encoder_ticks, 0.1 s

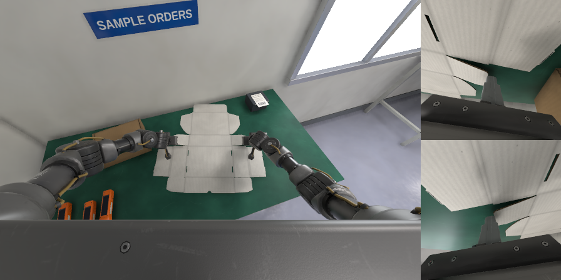R joints 26 15 -39 60 -12 -46 49, 630 -227 33, 53 0 -85, 0 100 0, 0. L joints 47 24 -86 60 -20 -35 99, 631 233 35, 53 0 -85, 0 100 0, 0. Torso joints 939. Base. Head 0 57. Camera 120 0 841, 54 0 -84, 0 -100 0
2348,2223,1608,2733,1914,1530,2606,0,2584,2322,1065,2726,1817,1655,3169,0,939,0,0,2048,2048,2700

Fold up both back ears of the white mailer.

2351,2218,1605,2692,1923,1566,2597,0,2573,2313,1060,2688,1840,1684,3152,0,939,0,0,2048,2049,2700
